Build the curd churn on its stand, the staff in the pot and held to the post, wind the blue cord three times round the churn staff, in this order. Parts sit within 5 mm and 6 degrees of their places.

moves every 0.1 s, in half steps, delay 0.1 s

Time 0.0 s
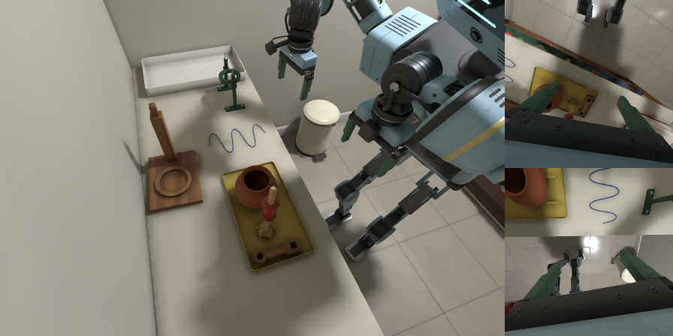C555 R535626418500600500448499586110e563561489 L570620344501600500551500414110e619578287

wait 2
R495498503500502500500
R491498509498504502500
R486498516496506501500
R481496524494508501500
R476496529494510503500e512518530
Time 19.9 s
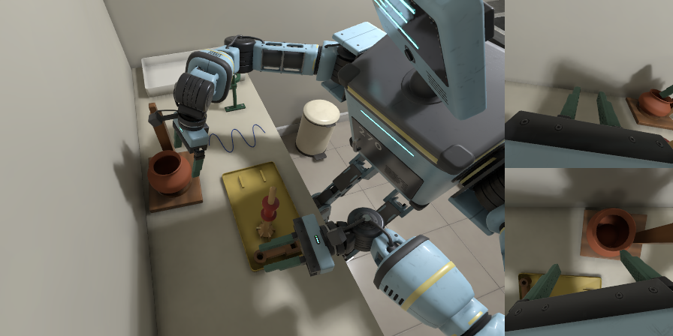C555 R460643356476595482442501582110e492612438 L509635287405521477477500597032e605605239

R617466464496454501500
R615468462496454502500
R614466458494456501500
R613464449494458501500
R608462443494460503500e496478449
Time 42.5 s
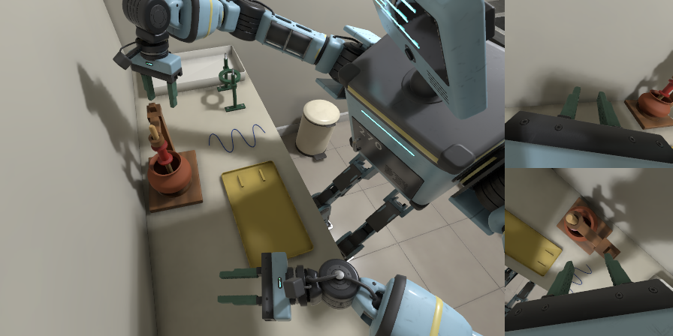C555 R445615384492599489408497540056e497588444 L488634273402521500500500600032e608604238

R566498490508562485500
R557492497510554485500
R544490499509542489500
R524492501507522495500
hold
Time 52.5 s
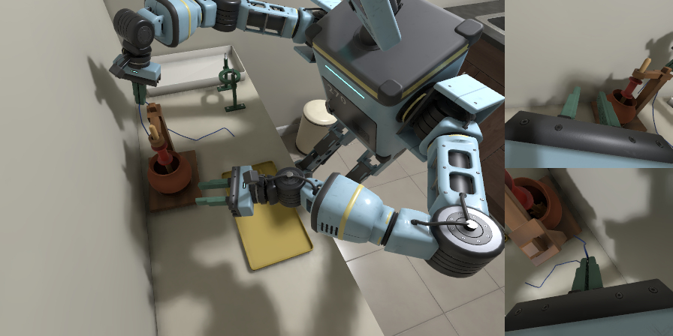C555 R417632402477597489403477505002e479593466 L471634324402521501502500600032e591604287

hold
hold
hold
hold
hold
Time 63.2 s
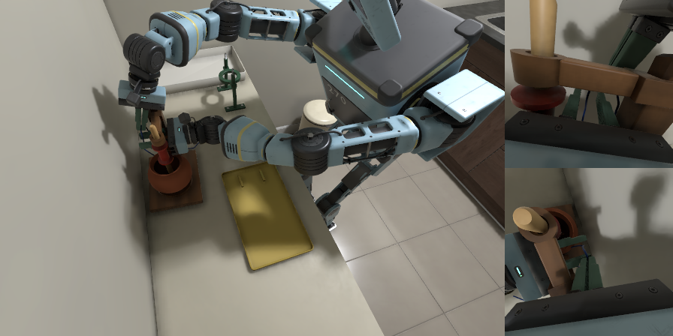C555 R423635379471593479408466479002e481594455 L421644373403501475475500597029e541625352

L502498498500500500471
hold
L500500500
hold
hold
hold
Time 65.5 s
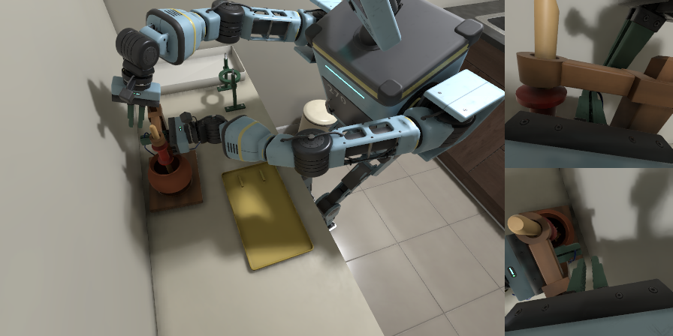C555 R421630378471593479408467479012e483593450 L422643373403500475475500597003e541624350

R512426479493500507500 L553488512503496488500
R520430462491500509500 L557486512506494483500
R526450442489500509500 L561488510506492477500
R530468425487498507500 L563482509507490473500
R528484423487498505500 L561472498509490473500
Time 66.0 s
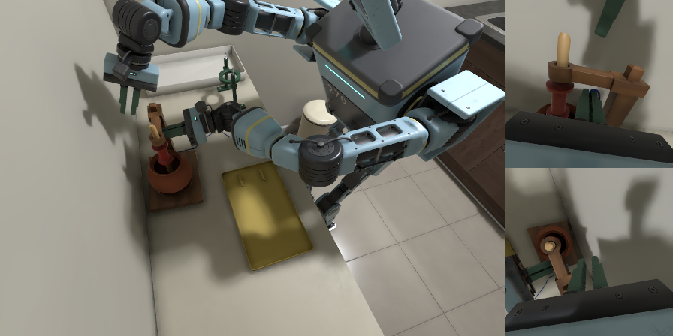C555 R425612370465589473411459482012e486585446 L437640376405513472472500596003e543618339

R525492430487500505500 L557460490506490477500
R520498446489500505500e513496475 L549454477502492482500
R517498458491498505500 L538450462495496487500
R514498463492498503500 L524454446487506493500
R516502463492498503500 L513462435480512498500e535460439
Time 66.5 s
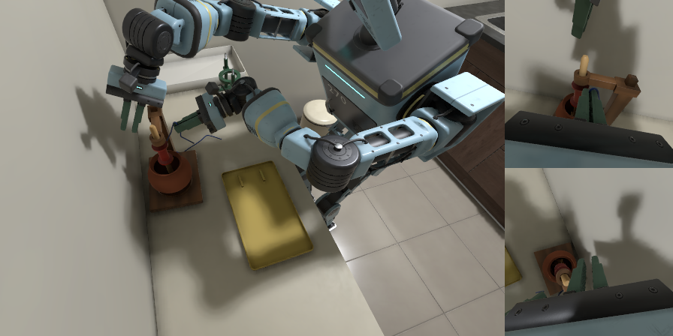C555 R431610353461585464413453485012e490584437 L451629372411531466465503594003e546608329

R517504470494500501500 L502474428476516501500
R519504476 L496486427474520503500
R520504480498502496500 L490496427475522505500
R524508482501502494500 L485504428477522508500
R526508483501500494500 L485514432481520506500
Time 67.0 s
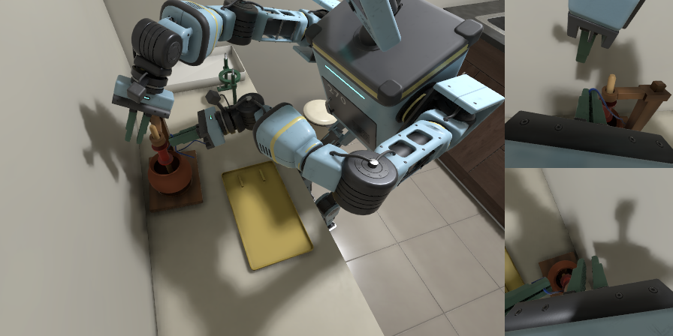C555 R436610346461583460413453487012e492586433 L451623353406523475480524595003e557602313

R524508484501500494500 L487520436485518504500
R524512486501500494500 L490526439491514505500
R521518488503500494500 L494534443497512506500
R519526490505500494500 L494536447500510504500
R519530490505498494500 L495532451500510502500
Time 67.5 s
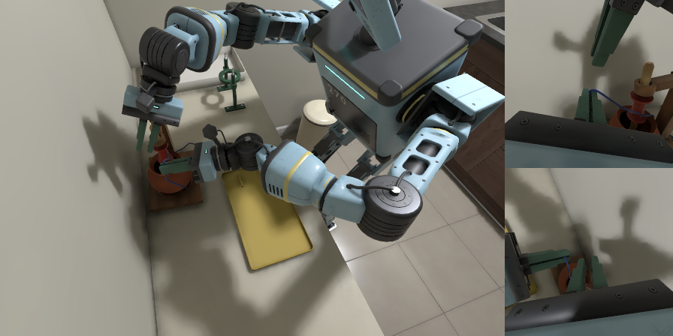C555 R442614342465585461410458487012e494587430 L448629336402516487493534594003e566607302

R519534492504498496500 L498520466500508502500
R517534494504496496500 L498512480
R513528495504496496500
R506520497
R504510498502500498500
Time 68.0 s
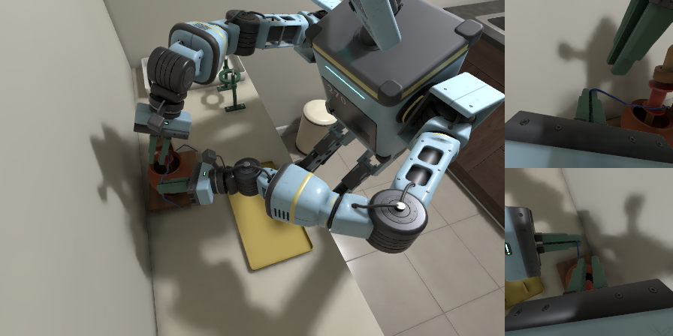C555 R447622339470588464409462483012e494591428 L447634328401514492498534594003e570612299

hold
hold
L500500500
hold
hold
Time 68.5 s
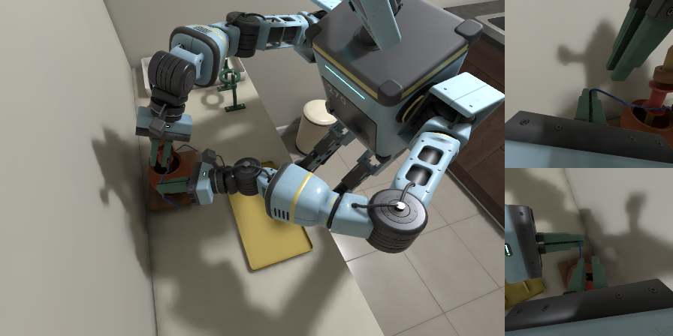C555 R447623339470589465409463483012e494591427 L447634328401514492498534594003e570612299

hold
hold
hold
hold
hold
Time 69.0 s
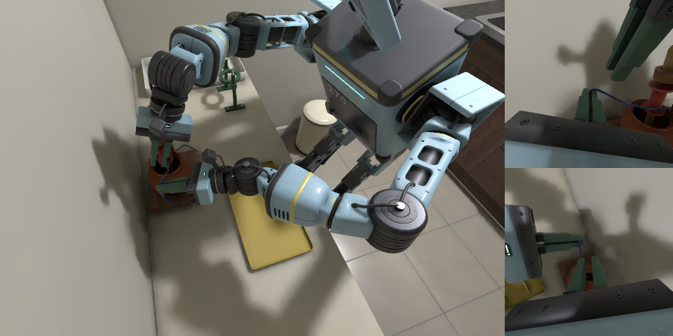C555 R447623339470589465409463483012e494591427 L447634328401514492498534594003e570612299

hold
hold
hold
hold
hold
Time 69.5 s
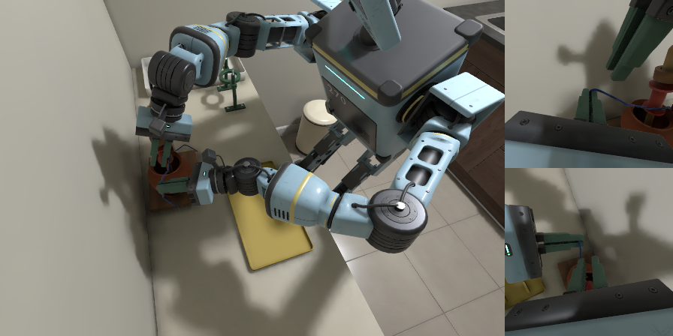C555 R447623339470589465409463483012e494591427 L447634328401514492497534594003e570612299

hold
hold
hold
hold
R502506504500502500513e495494508
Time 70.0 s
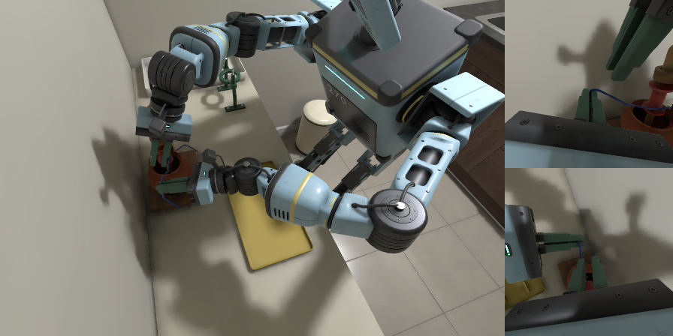C555 R447623339470589465409463483012e494591427 L447634328401514492497534594003e570612299

R505516507500504498500
R509528513500506496500
R511538513501506494500
R505540509499506494500
R500538500
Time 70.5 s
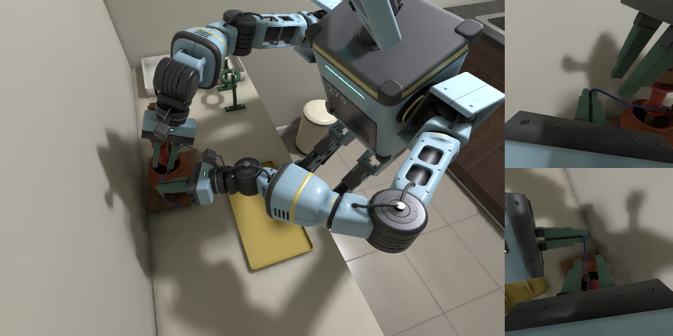C555 R449629341471590466407465486025e491592431 L447634328401514492498534594003e570612299

R496534496500502498500
R495530491
R493522491
R495514493
hold
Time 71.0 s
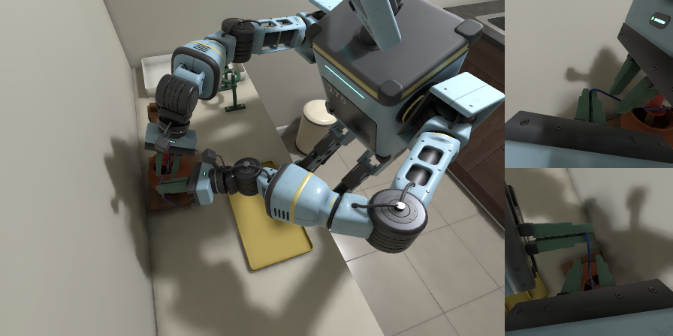C555 R448638340472590466406467488025e491598430 L447634328401514492497534594003e570612299

hold
hold
R500500500500500500475
hold
hold
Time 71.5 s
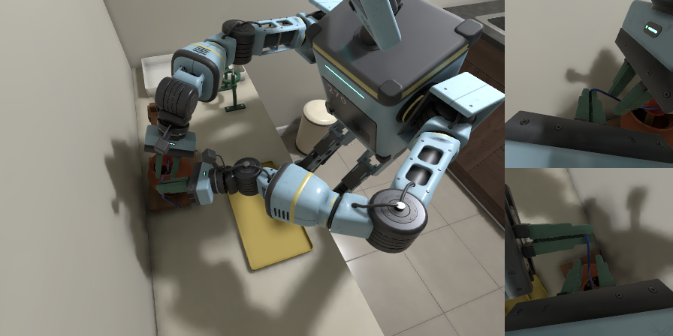C555 R448638340472590466406467488019e491598429 L447634328401514492497534594003e570612299

hold
hold
hold
hold
hold
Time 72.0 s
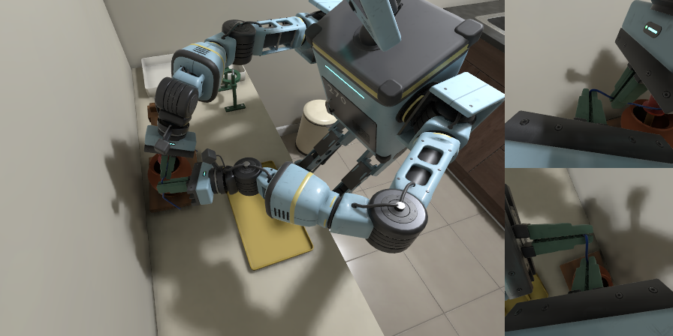C555 R448638340472590466406467488002e492598429 L447634328401514492497534594003e570612299

L500500500500500500513
hold
hold
hold
hold
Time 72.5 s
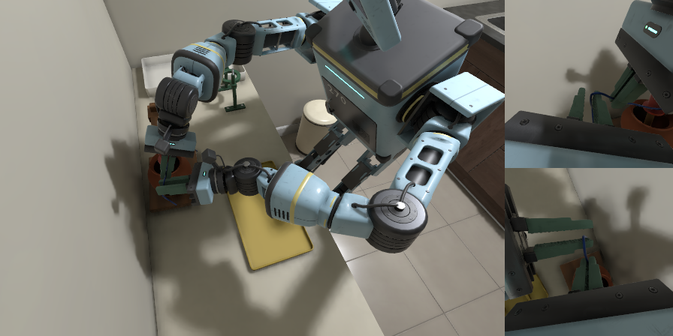C555 R448638340472590466406467488002e492598429 L447634328401514492497534594016e570612299

hold
hold
L510498499500500500514
R500500502 L524496503
R496498504500504500500 L543496511504498500500
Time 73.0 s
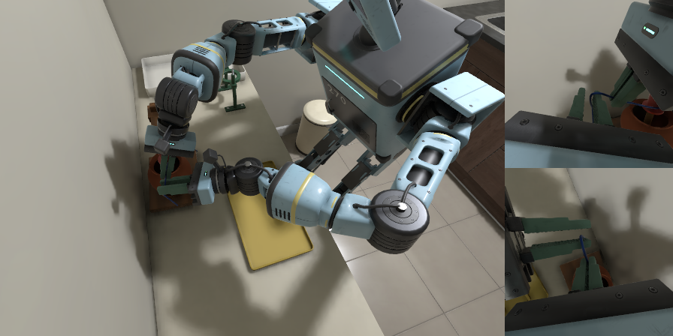C555 R448638340472590466406467488002e492598429 L449634328401514492497534594022e570612299

R489494507498510498500 L558498522510498503500
R478490514496518496500 L564502541520494504500
R467488523493526493500 L562506559527490507500
R461484526489536489500 L550514578533488508500e491538509
R461482528485546486500 L539518587533488508500
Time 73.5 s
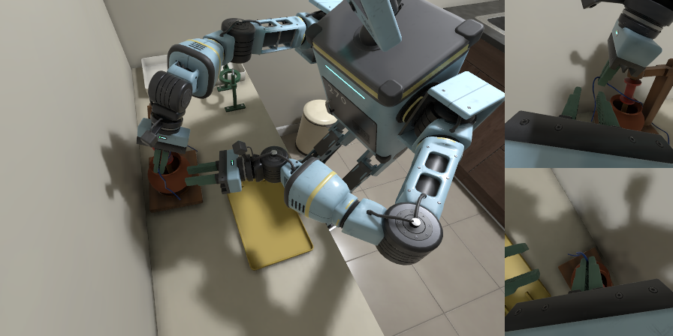C555 R442636344471590467404471505002e491597431 L465634338401512489491518598030e576616295

R463482526482558484500 L522520593525490507500
R465484526478568480500e495488510 L508524595516490504500
R467484525476576477500 L486520595508492503500
R471484525474580475500 L466518591502492504500
R475492526472582475500 L449518581500492504500
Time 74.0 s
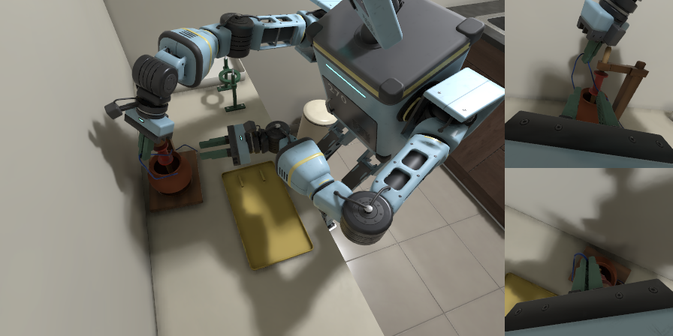C555 R433631351468589469423494563002e490595433 L467640363402510482482500598030e564626307

R477494526472582475500 L439514568499494506500
R481496526473582473500 L430510549499496506500
R483498526473582473500e492494515 L424510532497496508500
R487500525473582473500e492494517 L420506514497496508500
R492500523472582475500e491496525 L423506502497498508500
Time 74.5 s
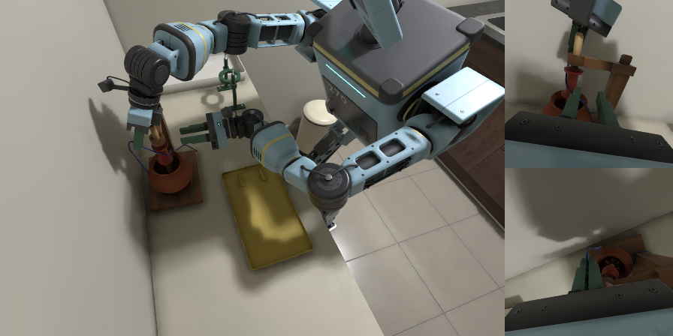C555 R428630358467590471490527596002e488594436 L448643377403504476476500597030e550632329

R493502523470582475500e485502527 L442504496
R494500521470580475500e489500527 L466500496498500504500
R496508522470582475500e487504525 L484500496500500502500
R494512521470582477500e487506525
R494514519470580477500e488504521
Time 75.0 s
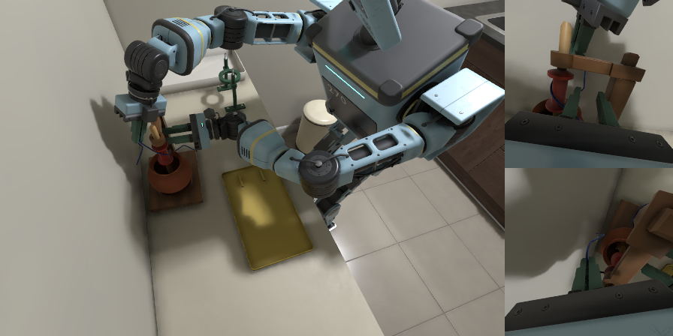C555 R426631364466590472564544563002e485594443 L437644377403500475475500597030e546632339

R492514517472578477500
R495510512480560482500
R497510510487540489500
R500502504492518495500
R500500500496506498500
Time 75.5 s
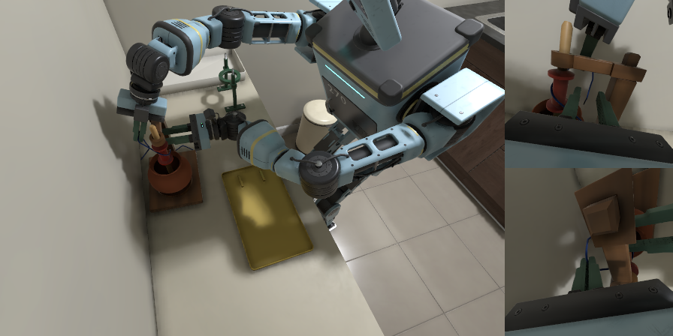C555 R424634368466590474592538511002e483596447 L437644377403500475475500597030e546632338

hold
hold
hold
hold
hold
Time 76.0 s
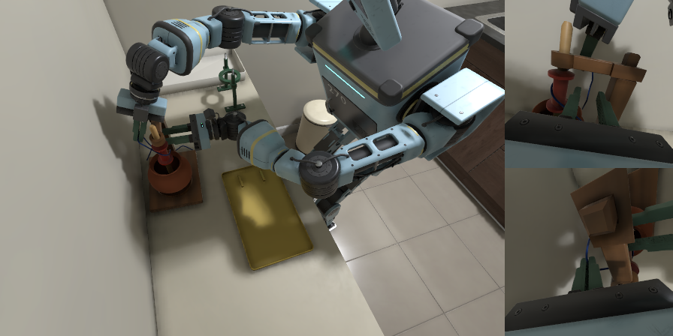C555 R424634367466590473592538510002e483596447 L437644377403500475475500597030e546632338

hold
hold
hold
hold
L494500499
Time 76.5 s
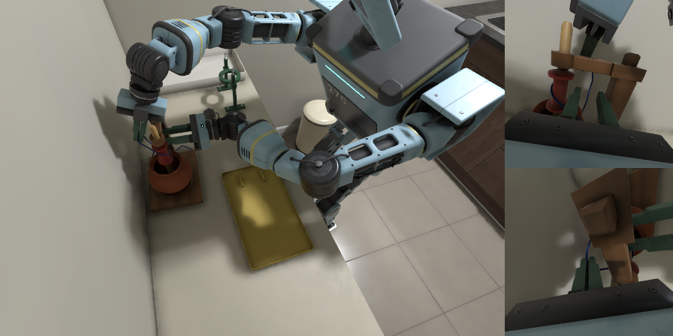C555 R424634367466590473592538510002e483596447 L437644377403500475475500597030e546632338

R500500498 L488500497
R501500494 L476500495
R503502490 L467500492
R503502492 L461500492
R501500494 L457500489
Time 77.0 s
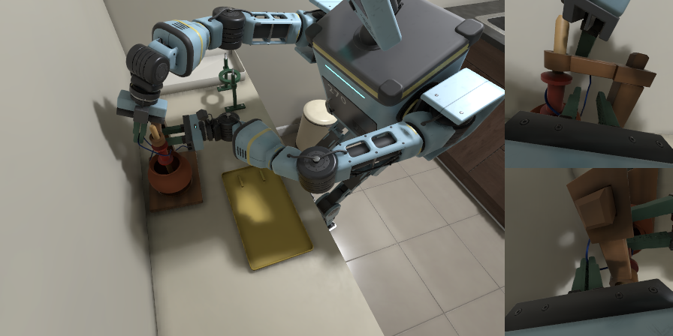C555 R425634366466590473592538510002e483596446 L431644375403500475475500597030e544631342

L457500491
L461500490
L473500493
L482500496
hold
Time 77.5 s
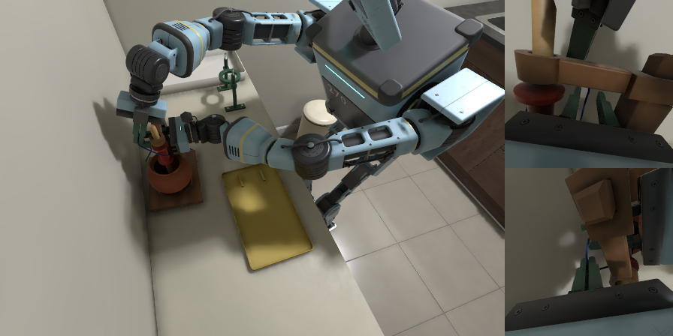C555 R425634365466590473592538510002e484596445 L422644373403500475475500597030e542630351

L498500500
hold
hold
hold
hold
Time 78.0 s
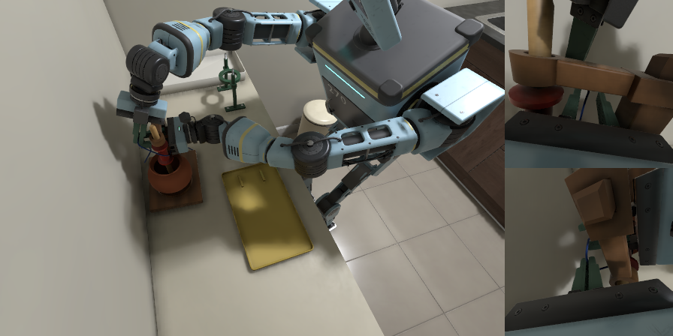C555 R425634365466590473592538510002e484596445 L421644373403500475475500597030e542630353

L500500500500500500470
hold
hold
hold
hold
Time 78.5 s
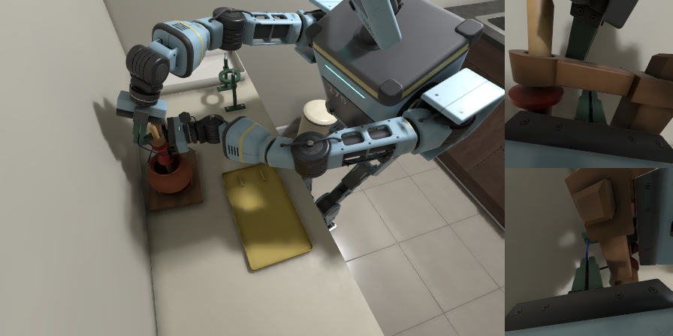C555 R425634365466590473592538510002e484596445 L421644373403500475475500597003e542630353

hold
hold
hold
hold
hold
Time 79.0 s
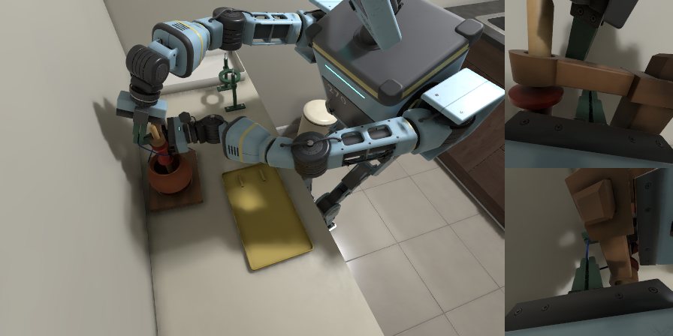C555 R425634365466590473592538510002e484596445 L421644373403500475475500597003e542630353

hold
hold
hold
hold
hold
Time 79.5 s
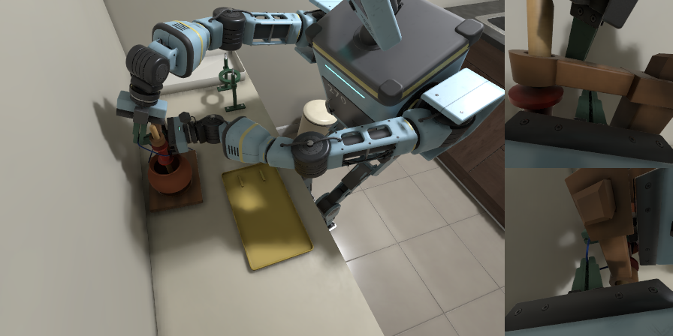C555 R425634365466590473592538510002e484596445 L421644373403500475475500597003e542630353

hold
hold
hold
R500500500500500500511
hold
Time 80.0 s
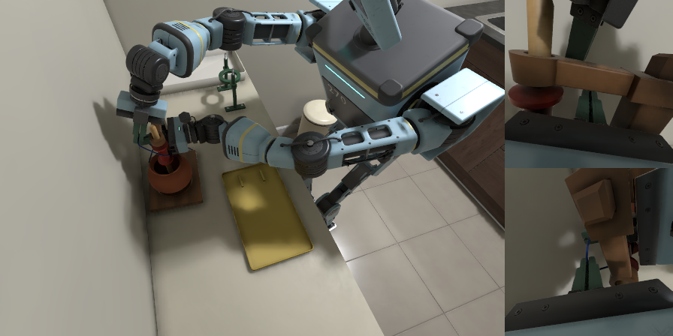C555 R425634365466590473592538510002e484596445 L421644373403500475475500597003e542630353

hold
hold
hold
hold
hold
R498496500
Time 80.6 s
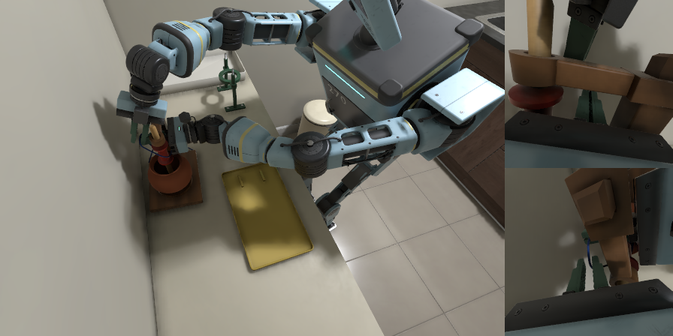C555 R425634365466590473592538510013e484596445 L421644373403500475475500597003e542630353

R496490500
R492478497 L506498501
R490466497 L514494503
R492448499504492504500 L524490505500500498500e503490468
R494434501507482509500 L535486508500500496500
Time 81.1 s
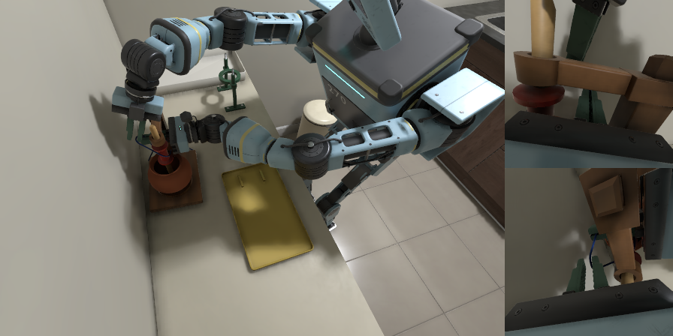C555 R423630365466590473592538510014e485594442 L422643373403500475475500597003e542630351

R502428504513464513500 L545488511503498490500
R510434503518444520500 L551490509506498485500
R513450495523430527500e503470508 L555496510506498477500
R513470487527424529500 L559500510507496471500
R516482480529420529500 L561502508507496469500
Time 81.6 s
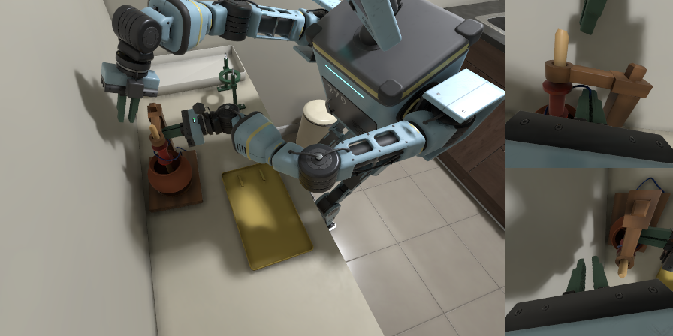C555 R424613365464588471573547550013e488586441 L435641376404512474474500597003e544627339

R514490477529420529500 L562502503509496469500
R513492473531420529500 L564504501509498473500
R513496473529424529500 L565502497507500477500
R513496475527428529500 L563500493504500482500
R511498475527430531500e505494490 L563500491501502486500
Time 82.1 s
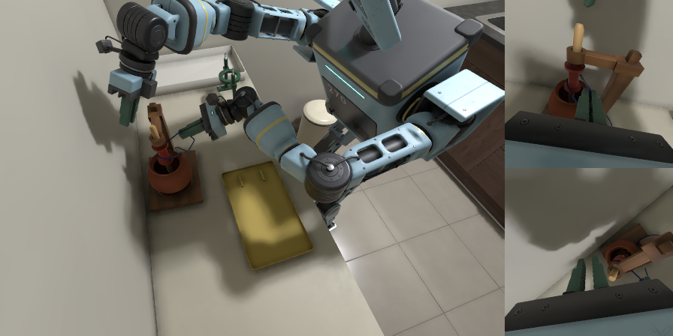C555 R428610359462587467505537593013e489585439 L452641377411538474472500596003e547623330

R511500475527432531500 L560498486499506492500
R511500475527434529500 L559496478496510498500
R511500473525434529500 L557496474494512501500
R511500473525434529500 L553496471493514505500e543492440
R510500477523438529500 L544494466491516509500
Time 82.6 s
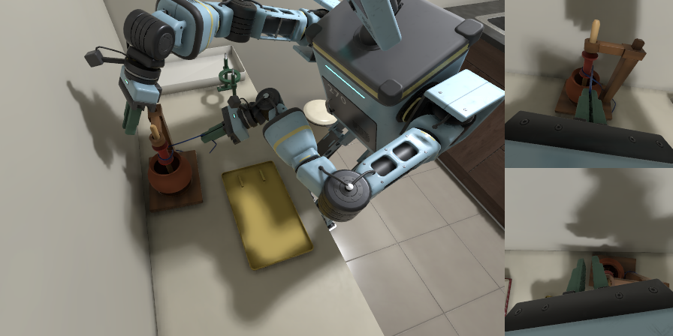C555 R431609352460584464440506580013e491585436 L469640372412543480479504598003e555623317

R512502477523440527500 L534494459489514509500
R516504480522446522500 L519494450485514510500
R520506480522450520500 L502494440483514512500
R522506484520454518500 L487494430482514514500
R522508484519458514500e509496493 L478492425482512516500
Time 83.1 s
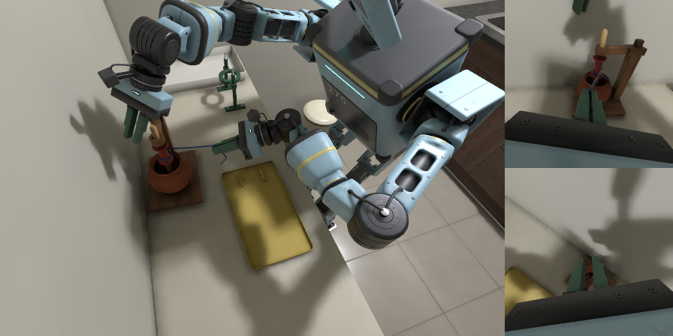C555 R435610346461583460410476536013e492586433 L476639360406532488492514599003e568621301

R522508486519460514500 L468492426482510514500
R524508486519462514500 L459492431485508512500
R522512486515468510500 L452492437487506511500
R519518488513472507500 L446494440487504509500
R519526490512480503500 L441494448489502507500
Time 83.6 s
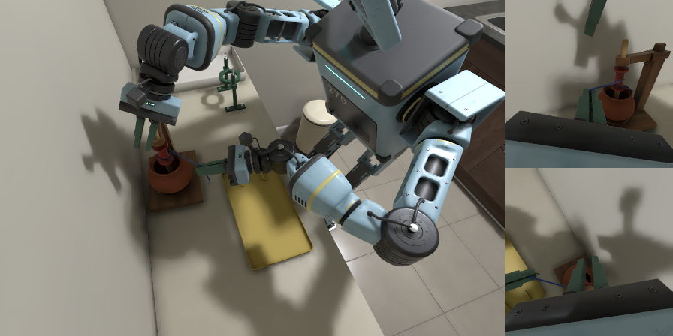C555 R442612342465585461408461497013e494586430 L467637341402519492498528596003e578620294

R519532492510488499500 L440492457493500505500
R517534494506494497500 L441492466496500504500
R515532496504498496500 L445492472
R510526497504498496500 L458494479
R508518497504498496500 L475496489
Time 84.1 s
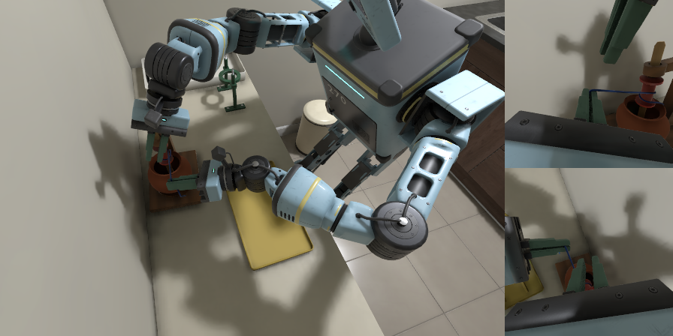C555 R446621340469588464409462484013e494589428 L451635330401514493498534594003e572619298

L488498495
R502502498
L500500500
hold
hold
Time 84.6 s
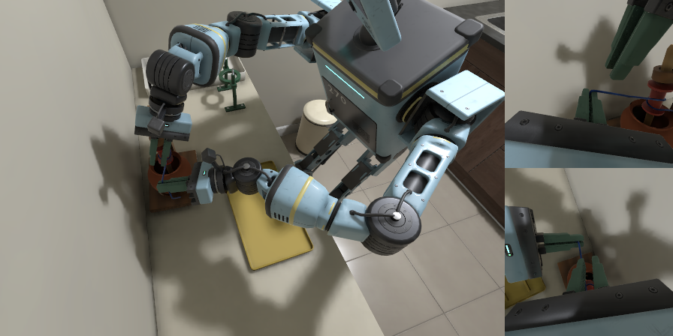C555 R447623339471589465409464482013e495591427 L447634328401514492498534594003e570619299

hold
hold
hold
hold
hold
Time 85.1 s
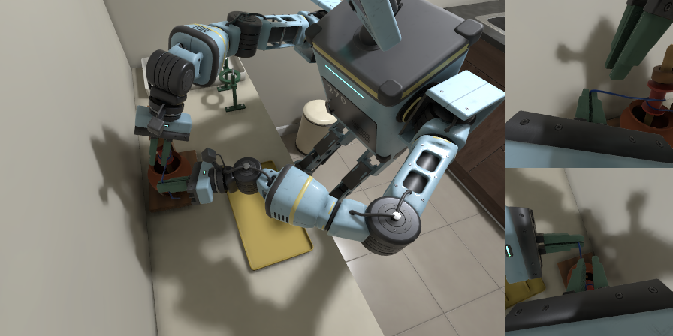C555 R447623339471589465409463482013e495591427 L447634328401514492498534594003e570619299

hold
hold
hold
hold
hold
